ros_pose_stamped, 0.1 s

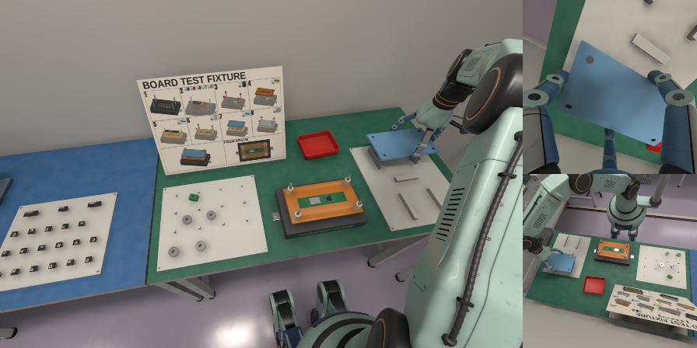R 466 -387 85, -1 1 -100, 0 100 1, 124, tips 0 -72 147, 60 34 149, -61 35 149. Base. Head -10 56. Camera 51 197 643, 55 -10 -83, -17 -98 0
pose: {position: {x: 0.4657, y: -0.3866, z: 0.0845}, orientation: {x: 0.000, y: -1.000, z: -0.005, w: 0.006}}
gripper: {position: 0.1243}
thumb: {thumb_x: 0.0000, thumb_y: -0.0715, thumb_z: 0.1473}
index: {index_x: 0.0599, index_y: 0.0337, index_z: 0.1491}
middle: {middle_x: -0.0611, middle_y: 0.0346, middle_z: 0.1493}
base: {forward: 0.0000, left: 0.0000, turn_left: 0.000}
head: {pan: -0.175, tilt: 0.976}

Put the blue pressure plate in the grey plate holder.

pose: {position: {x: 0.4664, y: -0.3874, z: 0.0530}, orientation: {x: -0.001, y: -1.000, z: -0.002, w: 0.003}}
gripper: {position: 0.1093}
thumb: {thumb_x: 0.0000, thumb_y: -0.0636, thumb_z: 0.1486}
index: {index_x: 0.0457, index_y: 0.0272, index_z: 0.1511}
middle: {middle_x: -0.0469, middle_y: 0.0282, middle_z: 0.1521}
